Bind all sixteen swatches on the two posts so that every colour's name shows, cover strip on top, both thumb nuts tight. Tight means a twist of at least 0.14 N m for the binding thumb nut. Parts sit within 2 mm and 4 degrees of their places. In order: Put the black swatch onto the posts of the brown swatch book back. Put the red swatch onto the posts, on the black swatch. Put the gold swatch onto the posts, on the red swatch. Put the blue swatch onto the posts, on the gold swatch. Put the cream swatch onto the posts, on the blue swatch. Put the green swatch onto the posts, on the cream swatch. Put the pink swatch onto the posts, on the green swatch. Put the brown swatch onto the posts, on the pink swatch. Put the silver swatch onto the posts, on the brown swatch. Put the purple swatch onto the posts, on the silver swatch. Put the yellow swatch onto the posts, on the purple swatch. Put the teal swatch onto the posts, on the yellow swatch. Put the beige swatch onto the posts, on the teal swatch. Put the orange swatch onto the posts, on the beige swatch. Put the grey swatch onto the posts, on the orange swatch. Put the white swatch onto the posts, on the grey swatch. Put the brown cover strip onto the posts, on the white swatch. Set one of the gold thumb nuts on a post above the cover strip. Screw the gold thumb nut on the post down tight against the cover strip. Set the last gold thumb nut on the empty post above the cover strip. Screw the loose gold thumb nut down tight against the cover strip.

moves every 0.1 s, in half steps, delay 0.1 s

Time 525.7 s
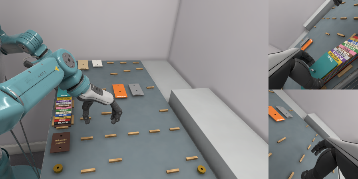C532 R481601366500600500597500525065t516507624i522587626m504587625e442543288 L433611425500600503404500473052t515486625i521419626m504418626e350579457

L498502499
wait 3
Lt500498500i500503500m500502500
Lt500499500i500501500m500501500
Lt500501500i500499500m500499500
Li500498500m500498500
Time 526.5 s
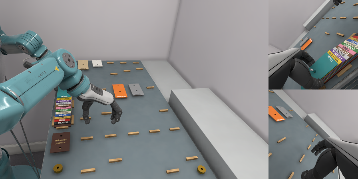C532 R481601366500600500597500525065t516507624i522587626m504587625e442543288 L433612425500600503404500473053t515487625i521419626m504418626e349579457

Lt500501500i500498500m500498500
Lt500502500i500497500m500497500
Lt500506500i500495500m500495500
L500498500i500497500m500497500
L502484501
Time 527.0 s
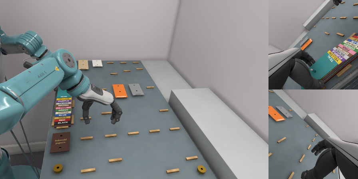C532 R481601366500600500597500525065t516507624i522587626m504587625e442543288 L433612425500600503404500473060t515490625i521414626m504414626e349579457

L503466503m500500499
L506452517e519498516
L512448535500502500500
L524462565
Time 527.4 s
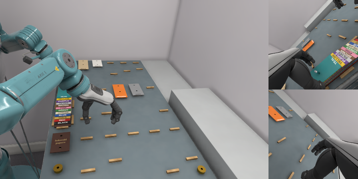C532 R481601366500600500597500525065t516507624i522587626m504587625e442543288 L434606427500600503404500473065t515493625i521413626m504413625e352578458

L534480589498502499500
L537494598
L535500596498502499500
L532500583
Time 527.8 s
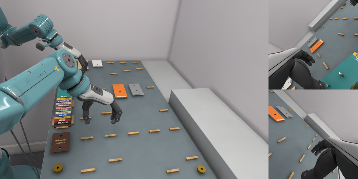C532 R481601366500600500597500525065t516507624i522587626m504587625e442543288 L440600444500600502403500475065t515493625i521413626m504413625e355575469

L527500569498500499500
L519500550498500499500
L512500535
L506500517500500500500
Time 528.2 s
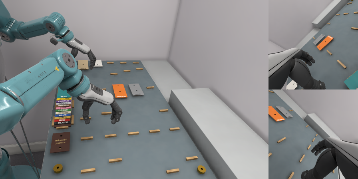C532 R481601366500600500597500525065t516507624i522587626m504587625e442543288 L446601458500600500403500476065t515493625i521413626m504413625e356571477

hold
L500500500
hold
hold
Le497512480
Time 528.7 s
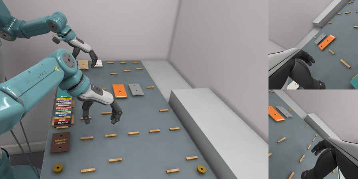C532 R481601366500600500597500525065t516507624i522587626m504587625e442543288 L447601461500600500403500476065t515493625i521413626m504413625e356570478

Le495524457
Le496528445
Le499528442
Le500520457
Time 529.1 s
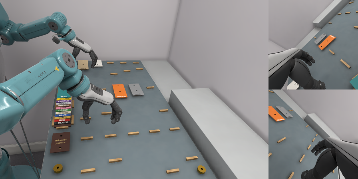C532 R481601366500600500597500525065t516507624i522587626m504587625e442543288 L447601461500600500403500476065t515493625i521413626m504413625e355574471

hold
hold
hold
L497502512
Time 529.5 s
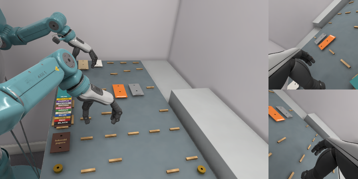C532 R481601366500600500597500525065t516507624i522587626m504587625e442543288 L446601461500600500403500476065t515493625i521413626m504413625e355576465

L493504528
L487506544
L484508558
L479512571
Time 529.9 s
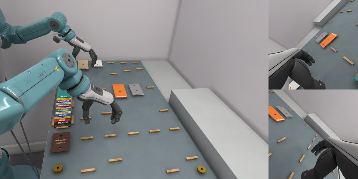C532 R481601366500600500597500525065t516507624i522587626m504587625e442543288 L445601466500600500403500476065t515493625i521413626m504413625e353575468

L475512585
L474514593
L474514593
L474512589
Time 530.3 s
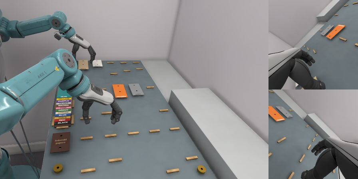C532 R481601366500600500597500525065t516507624i522587626m504587625e442543288 L440604484500600500403500476065t515493625i521413626m504413625e346570476

L477512581
L482516568
L486520552
L489520532
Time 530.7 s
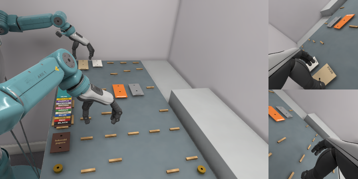C532 R481601366500600500597500525065t516507624i522587626m504587625e442543288 L435607501500600500403500476065t515493625i521413626m504413625e341565483

L494520515
L498514506
hold
hold
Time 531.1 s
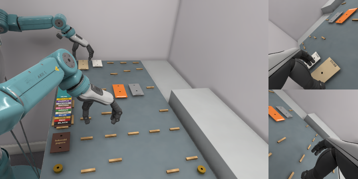C532 R481601366500600500597500525065t516507624i522587626m504587625e442543288 L434611505500600500403500476065t515493625i521413626m504413625e340564483

hold
L501512498
L503524499
L502532501
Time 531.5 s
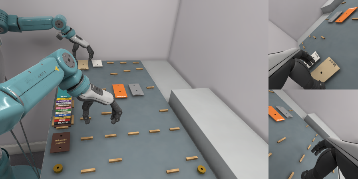C532 R481601366500600500597500525065t516507624i522587626m504587625e442543288 L434613505500600500403500476065t515493625i521413626m504413625e340564483

L500532500
L500528500
L500522500
L500512500
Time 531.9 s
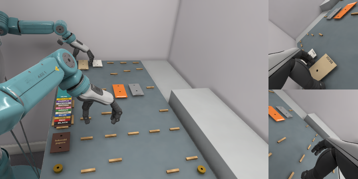C532 R481601366500600500597500525065t516507624i522587626m504587625e442543288 L434619505500600500403500476065t515493625i521413626m504413625e341566481

L500504500
hold
Lt500499500i500501500m500501500
Lt500496500i500506500m500504500
Lt501491500
Lt501492500i500506500
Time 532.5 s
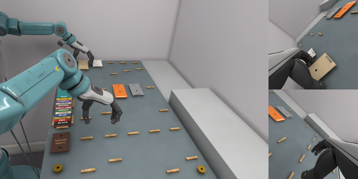C532 R481601366500600500597500525065t516507624i522587626m504587625e442543288 L434620505500600500403500476061t515492625i521416626m504415625e341566481

Li500506500
Li500506500
hold
Li500506500
hold
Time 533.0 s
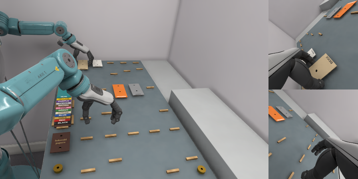C532 R481601366500600500597500525065t516507624i522587626m504587625e442543288 L434620505500600500403500476054t516488625i521420626m504417625e341566481

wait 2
L500488500
L499470497
L501450492i500505499
L500440478
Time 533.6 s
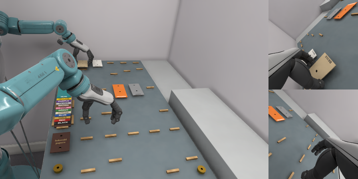C532 R481601366500600500597500525065t516507624i522587626m504587625e442543288 L434617505500600500403500475054t516488625i521421626m504417625e341566482

L499442452e493504491
L500454425
L500470408
L499484399
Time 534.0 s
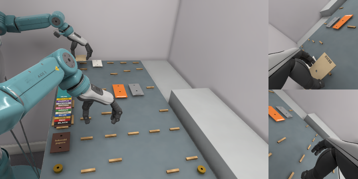C532 R481601366500600500597500525065t516507624i522587626m504587625e442543288 L434605495500600500403500475054t516489625i522422625m504417625e339566480

L500492395498498499500
L500494395
L499494394
L499492394
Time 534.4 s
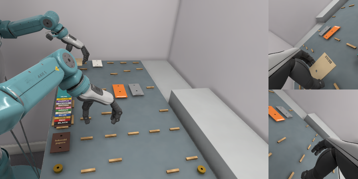C532 R481601366500600500597500525065t516507624i522587626m504587625e442543288 L434603473500600500403500474054t516489625i522422625m504417625e340572471

L500492395500500500500
L500492395
L500492397
L500492401
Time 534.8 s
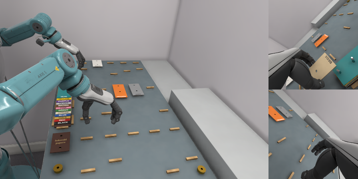C532 R481601366500600500597500525065t516507624i522587626m504587625e442543288 L434601451501600500403501474054t516489625i522422625m504417625e343577458

L499494414e522510466
L500498429e519506484
L498506450e511504487
L499514465e507502494
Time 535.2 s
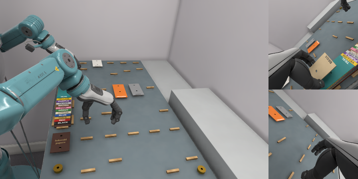C532 R481601366500600500597500524065t516507624i522587626m504587625e442543288 L434600432501600500403501474054t516489625i522422625m504417625e347580449

L500520478e501500503
L501520492e496498505
L499514497e495498502
Le497498501
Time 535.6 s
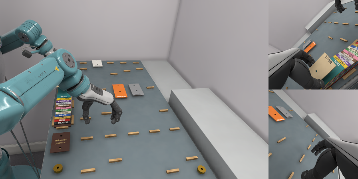C532 R481601366500600500597500525065t516507624i522587626m504587625e442543288 L434603427500600500403500474054t516489625i522422625m504417625e347580449

hold
hold
L500500500500498500500i499502500m500504500
Lt501494499i499504500
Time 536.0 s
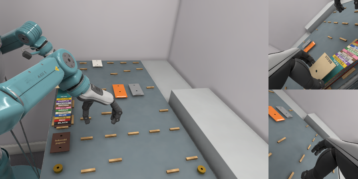C532 R481601366500600500597500525065t516507624i522587626m504587625e442543288 L433604427500600500403500474054t516489625i522422625m504417625e347580449

L500500500m500504500
Li499505499m500504500
Lt500494500
Li500505499
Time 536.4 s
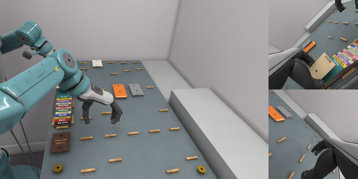C532 R481601366500600500597500525065t516507624i522587626m504587625e442543288 L433604427500600500404500474052t516488624i521421626m504420625e347580449

Lm500504500
hold
hold
L500500500504502501500
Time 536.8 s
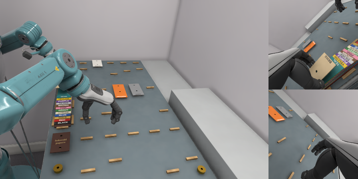C532 R481601366500600500597500525065t516507624i522587626m504587625e442543288 L433604427500600500404501474052t516489625i521422625m504422626e347580449

L503502499509502504500
L503502497513502505500e522502500
L503502497513502505500e527502508
L503502499511502504500
